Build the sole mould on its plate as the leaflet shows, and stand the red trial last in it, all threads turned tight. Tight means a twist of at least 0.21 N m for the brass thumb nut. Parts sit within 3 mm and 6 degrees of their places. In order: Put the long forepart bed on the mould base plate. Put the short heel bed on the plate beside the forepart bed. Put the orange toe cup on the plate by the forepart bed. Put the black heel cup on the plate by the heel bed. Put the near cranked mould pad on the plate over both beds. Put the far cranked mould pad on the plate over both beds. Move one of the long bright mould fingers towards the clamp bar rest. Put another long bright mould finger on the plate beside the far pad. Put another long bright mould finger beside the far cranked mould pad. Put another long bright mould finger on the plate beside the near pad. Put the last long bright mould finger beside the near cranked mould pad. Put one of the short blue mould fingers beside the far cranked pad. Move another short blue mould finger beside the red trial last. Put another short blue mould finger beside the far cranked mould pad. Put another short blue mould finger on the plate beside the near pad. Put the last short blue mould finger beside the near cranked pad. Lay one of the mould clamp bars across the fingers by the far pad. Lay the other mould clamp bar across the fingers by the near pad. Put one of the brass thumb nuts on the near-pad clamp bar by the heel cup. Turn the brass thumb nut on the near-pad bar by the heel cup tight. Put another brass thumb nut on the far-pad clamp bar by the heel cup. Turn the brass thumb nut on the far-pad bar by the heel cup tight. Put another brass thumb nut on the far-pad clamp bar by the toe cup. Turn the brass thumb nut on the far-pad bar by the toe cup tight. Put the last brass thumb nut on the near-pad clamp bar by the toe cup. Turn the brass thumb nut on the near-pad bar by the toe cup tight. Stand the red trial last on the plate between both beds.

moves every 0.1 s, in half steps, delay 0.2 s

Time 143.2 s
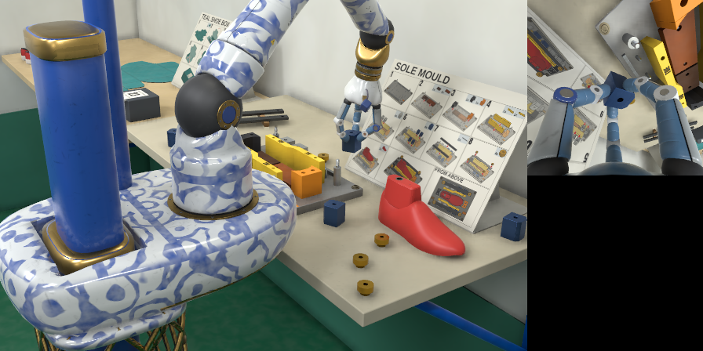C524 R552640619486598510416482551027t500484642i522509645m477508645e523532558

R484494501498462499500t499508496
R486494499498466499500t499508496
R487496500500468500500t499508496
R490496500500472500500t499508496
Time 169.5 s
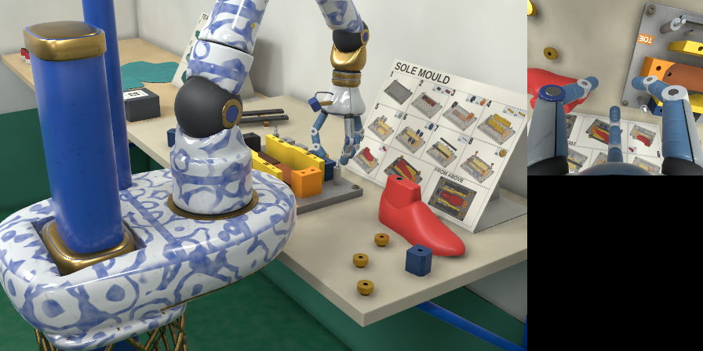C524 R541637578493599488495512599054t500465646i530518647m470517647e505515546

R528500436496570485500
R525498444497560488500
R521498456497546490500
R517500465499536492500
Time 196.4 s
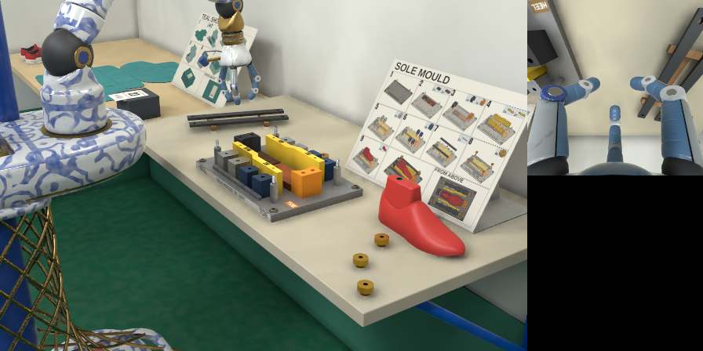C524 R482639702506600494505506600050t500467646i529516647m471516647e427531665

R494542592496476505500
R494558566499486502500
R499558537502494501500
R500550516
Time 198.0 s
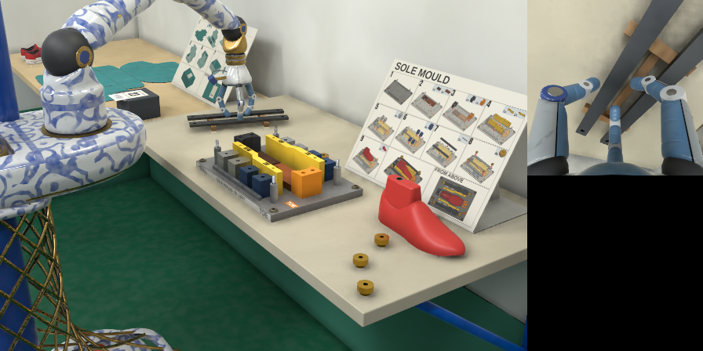C524 R480664728502599490481510598048t500468646i527516647m472516647e434559682

Rt500502499i496498498m504498498
R500500500t500506496i492495495m508495495
Rt500512494i486491491m515491491
R500496500t500513494i487491492
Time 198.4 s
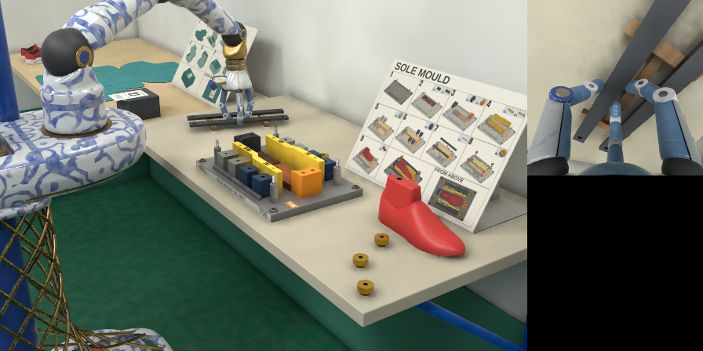C524 R480665728502599490481510598033t500473647i520512646m480512646e434560682

R501480498t500515495i488491494m512491494
R502460494t500516494
R506436482500508500500
R513420467500518500500i495492496
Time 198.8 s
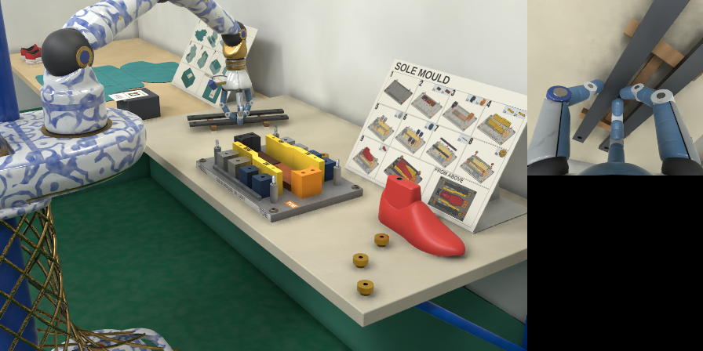C524 R480663728502599490481510598020t500473646i509510641m490510641e434557681

R524420443500528500500
R534428420502536501500
R541442405502538501500
R546456396500540500500e507454455
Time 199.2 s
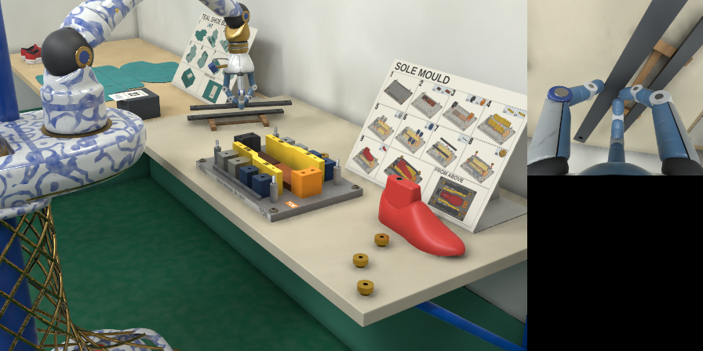C524 R484648719501600491497509600020t500474646i509510642m491511642e434543672

R547470394500538500500e511466460
R546480396499536502500i496491496m504491496
R539488408499532502500
R532492423500528500500
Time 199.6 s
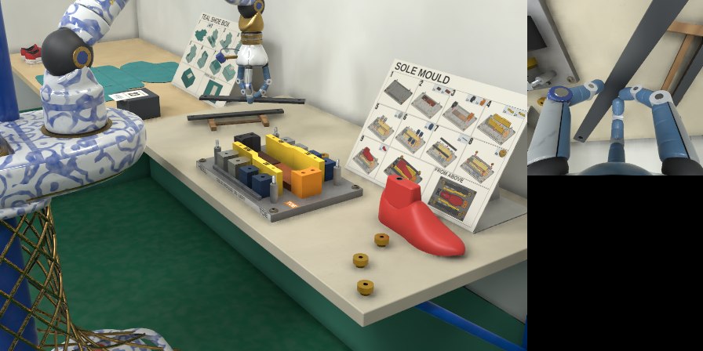C524 R494640696499600492526508596019t500474646i508510642m492511642e436534662

R524494440497522500500
R522496449497518500500
R526498444500520500500
R530496429500524500500
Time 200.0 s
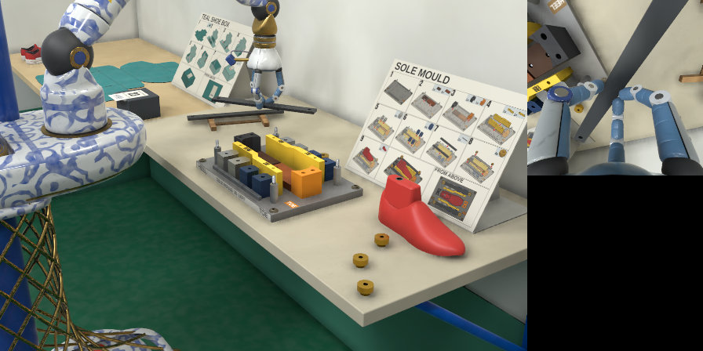C524 R500639680497600492544508589019t500474646i508510642m491510642e440533657

R537496410499530502500
R544500398499536502500i496490496m504490496
R547504392497538500500
R546504392497536500500
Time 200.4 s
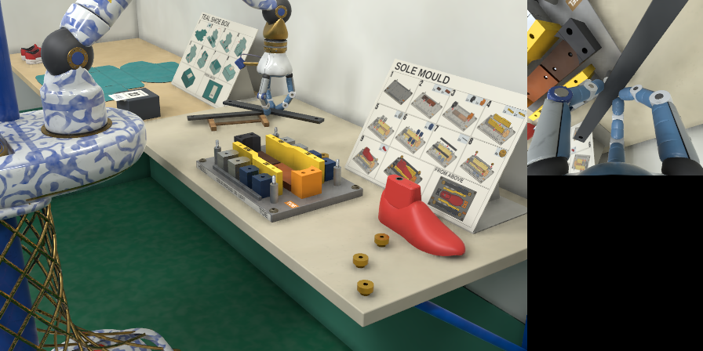C524 R508639663494600493562509578019t500474646i508510642m491510642e445533650

R543508399497536500500
R538512413498532499500e534524473
R526518437500520500500e526524483
R515518461500510500500
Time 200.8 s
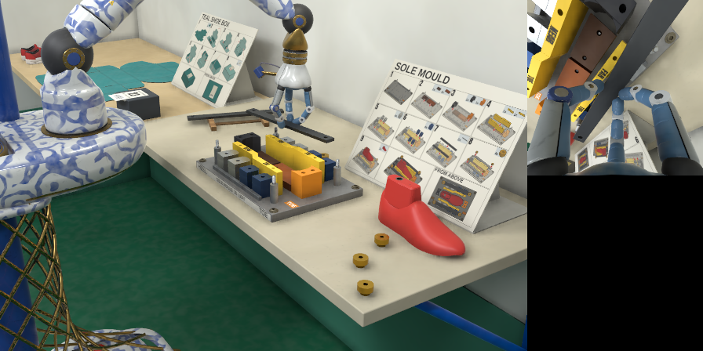C524 R517641640492599494581510558019t500474646i508510642m491510642e453538642

R506510482i495492496m505492496
R502502494
R500498500498500499500
hold
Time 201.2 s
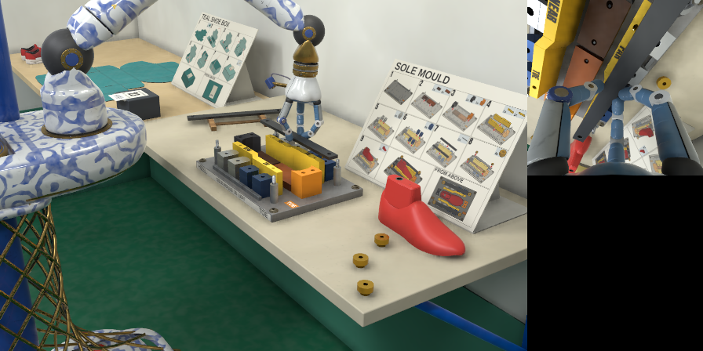C524 R520645633491599495585510552019t500474646i508510642m491510642e456540640

R500496503
R506496505
R513500510
R517502514497502500500
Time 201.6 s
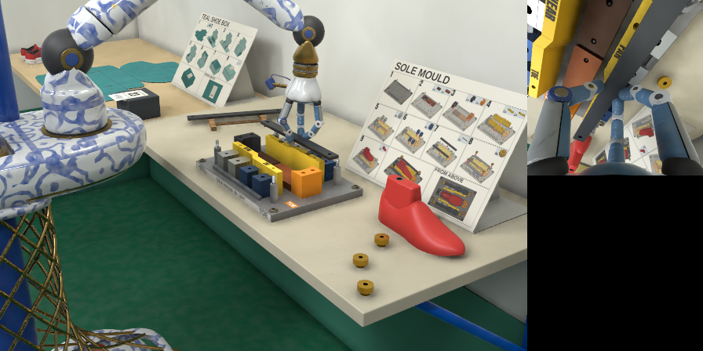C524 R521645633492599494585510552019t500474646i508510642m491510642e456541641

R517502514
R513504513
R509508507498500499500
R505506504
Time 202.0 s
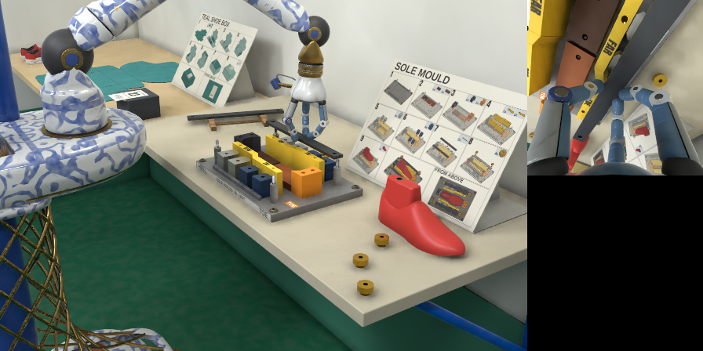C524 R524646636491599493586511551019t500474646i508510642m491510642e458545642

hold
hold
hold
R501494498502500501500
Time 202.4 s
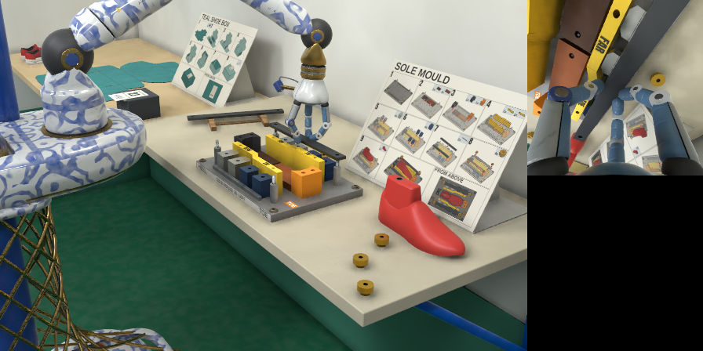C524 R525647637492599492586511551019t500474646i508510642m491510642e459546643

R501492496
hold
hold
R500500500
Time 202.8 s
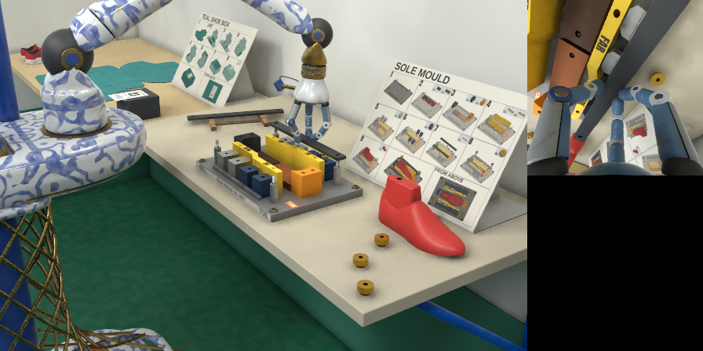C524 R526647636491599493586511551019t500474646i508510642m491510642e459546642

R500502500
R500502500
R500500500
R498500499
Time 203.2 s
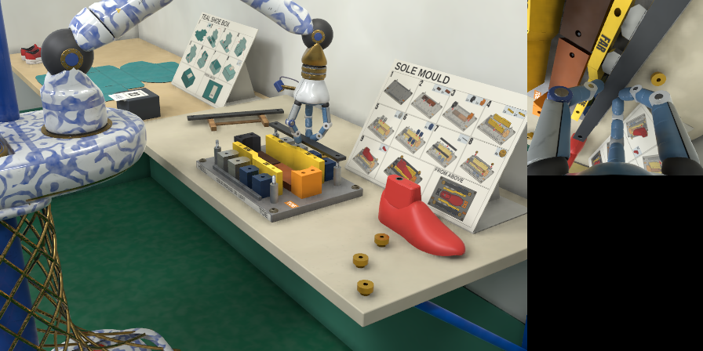C524 R526648636491599493586511551019t500474646i508510642m491510642e459546642

hold
hold
R500498500
hold
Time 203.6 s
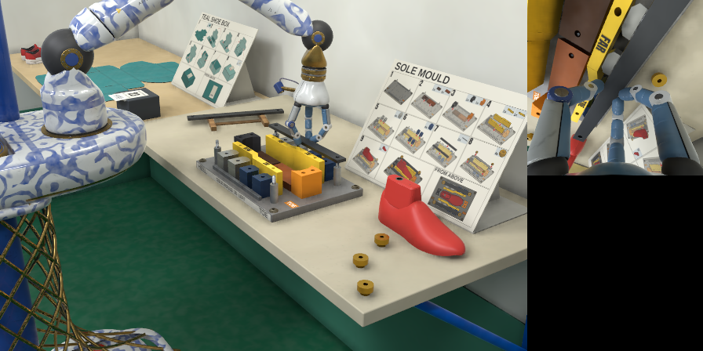C524 R526648636491599493586511551019t500474646i508510642m491510642e460547642

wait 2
R500498500t500514494i497494497m504494497
Rt500507497i505499501m495499501
Rt500498500i514505504m486504504
Rt500495501i517506505m483506505
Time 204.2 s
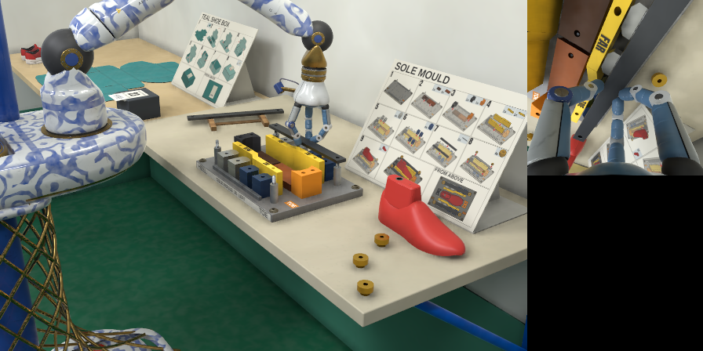C524 R526649636491599493586511551020t500474646i508510642m491511642e460547642

Rt500493501i515505504m485505504
Rm492503502
hold
Ri501500500m499500500
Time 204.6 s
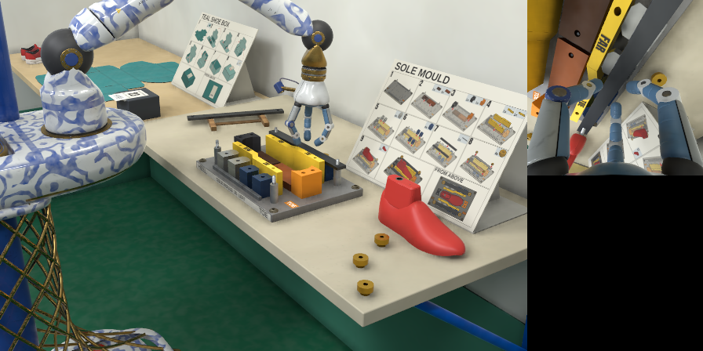C524 R526648636491599493586511551043t500470647i525516646m475515647e460547642

hold
hold
R495484509
R488468521t500498500i502501500m498501500
R478462544501512498500
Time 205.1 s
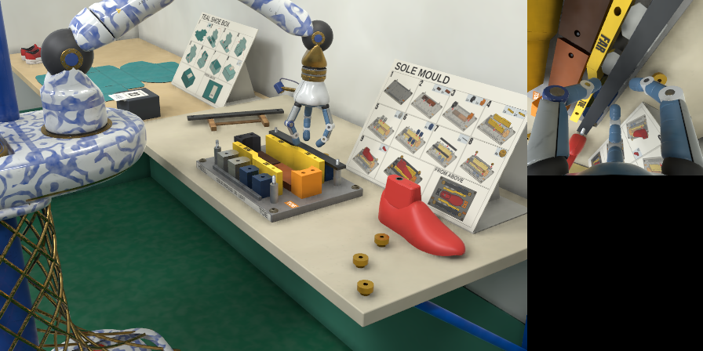C524 R525647637491599493586511551046t500469646i527516647m473516647e459546642

R470466565501528498500
R458472586500542497500
R452480600501552496500
R448486609502556497500
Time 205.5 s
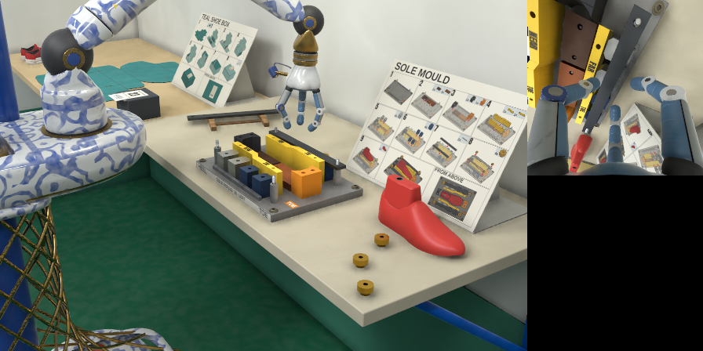C524 R519640650492600495594509533050t500467646i529517647m471517647e452540649

R448490609502558497500
R449494607501558498500e451496556
R448496609503558500500e451502556
R448498609503558500500
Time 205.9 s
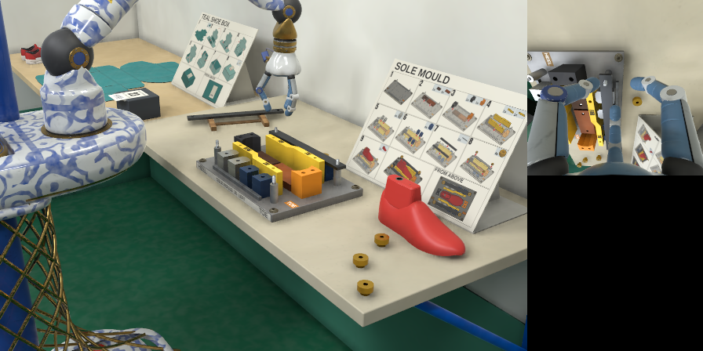C524 R508638675494600499599506490050t500467646i529517647m471517647e441537661

R446500608503558500500
R446502608503558500500
R448504609503558500500
R448508609504558501500
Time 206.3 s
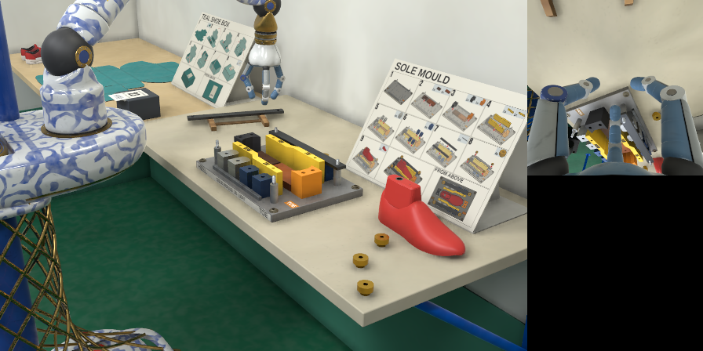C524 R496638699495600502585505448050t500467646i529517647m471517647e431539671

R449512607504558501500
R448522606504558501500
R449530605504558501500
R458540589504552501500
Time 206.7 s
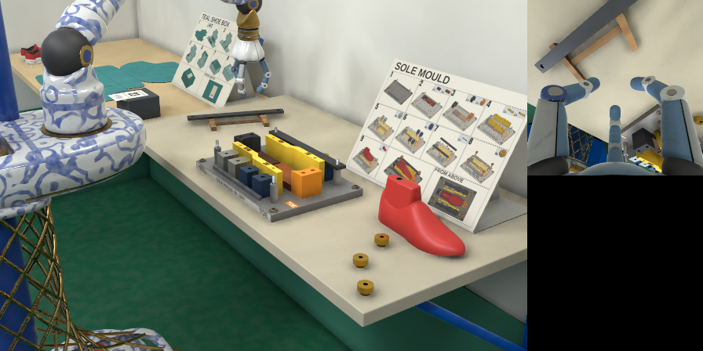C524 R485641723497600506554507416050t500467646i529517647m471517647e422546681

R467552571505546504500e480556535
R480552542503532502500e487544523
R490544520503518500500e497528513
R498524506503508500500e499512504
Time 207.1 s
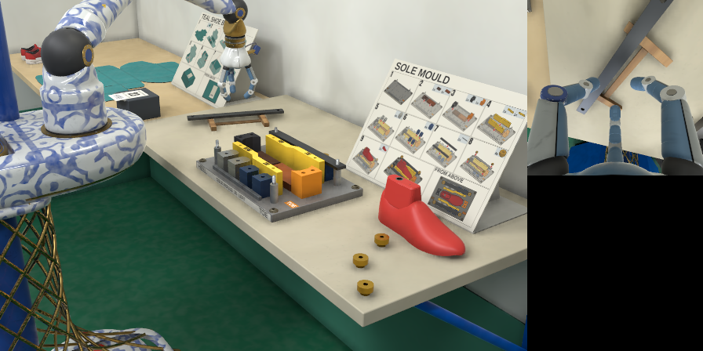C524 R477651739498600509524509403050t500467646i529517647m471517647e418557689

hold
R501500498
hold
R501502498
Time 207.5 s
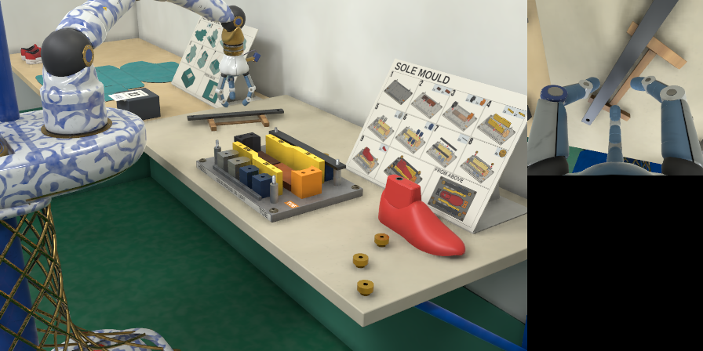C524 R477654740498600510520510403050t500467646i529517647m471517647e418559689

R504516498
R507534498502500501500
R507542498
R505542497t500502500i498498500m503498500
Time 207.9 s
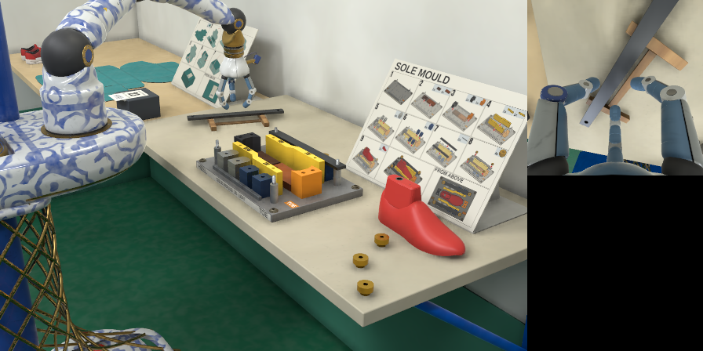C524 R478658740498599510520510403050t500467646i529517647m471517647e419561690

R501532498t500508500i493496500m508496500
R500522500t500511500i490494500m511494500
R500512500i493496500m504498500
Rt500501499i497499498m503498498
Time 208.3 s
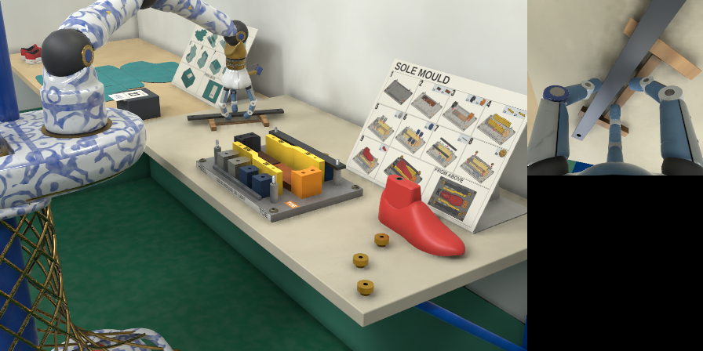C524 R478665739498599510520511403038t500472647i524513647m477513647e421565690

Rt500506496i493495495m508495495
Rt500512494i486491491m515491491
R500496500t500513494
R500478497t500516494i489491495m510491495
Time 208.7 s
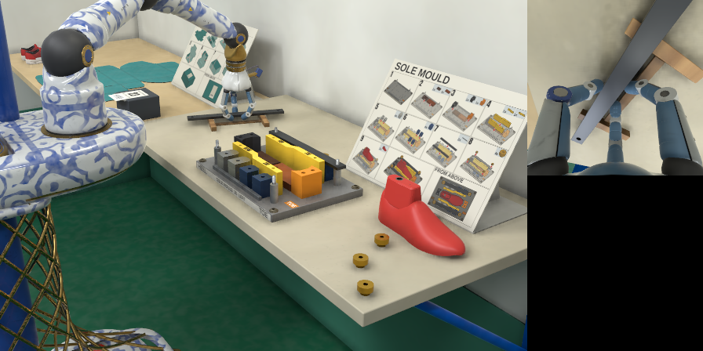C524 R478666739498599510520511403027t500473646i516511643m485511644e421565690

R501458493500502500500t500517493i496492498m504492498
R502436481500508500500i498492499m502491499
R503420464500516500500t500515494i493492496m507492496
R506416437499524502500
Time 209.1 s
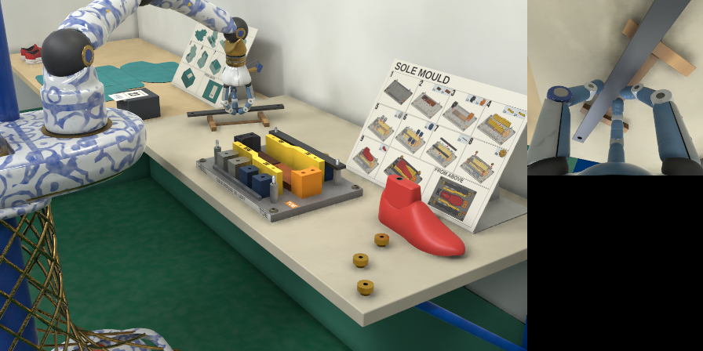C524 R478659737498599510517511402021t500474646i511510642m490510643e420559689

R509424411499530502500e475426470
R512440393497532500500
R511456385497534500500
R512470380497534500500t500516494i496492497m504491496
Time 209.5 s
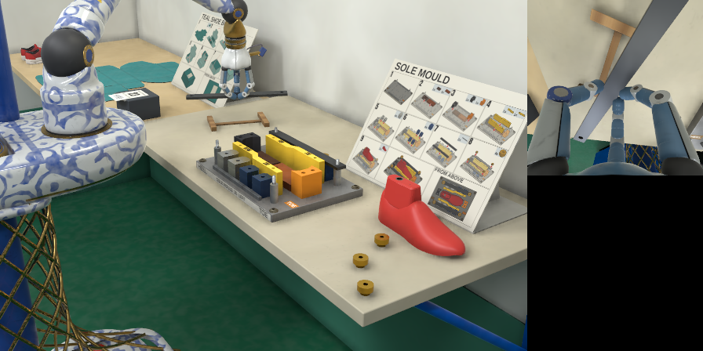C524 R480643719500599510496510401019t500474646i509510642m492510642e414543682

R513478376497534500500
R513486376497534500500
R512492377497534500500
R513494376497534500500e512476471
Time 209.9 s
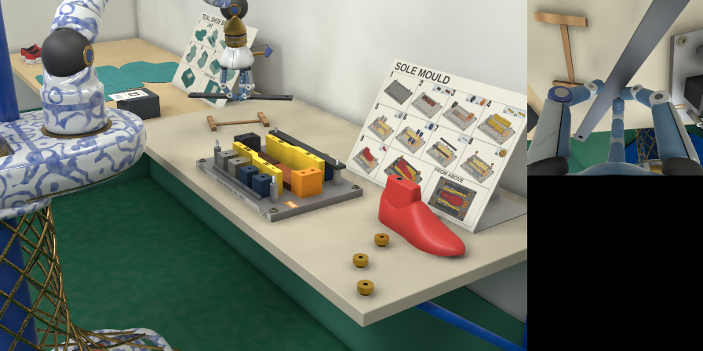C524 R483639693503599510471510405019t500474646i509510642m492510642e414532674

R513496373499532502500i497491496m503490496e517480472
R512498375500532500500e523482470
R513498376498534499500e527484468
R513498373497534500500
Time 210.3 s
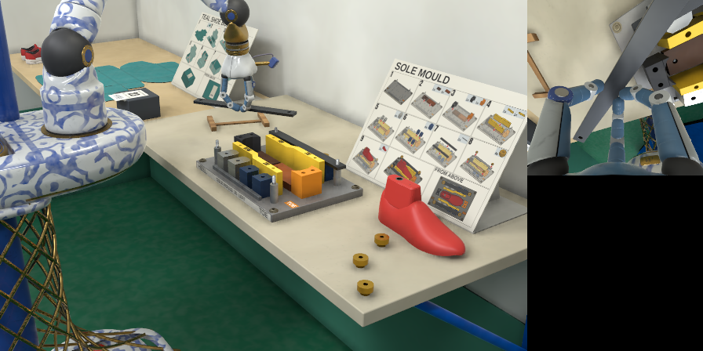C524 R485638666505599509448510415019t500474646i509510642m492510642e417527667

R513500376498534499500i496492496m505492495
R512504377500534500500
R512506377500532500500
R511510389498530499500
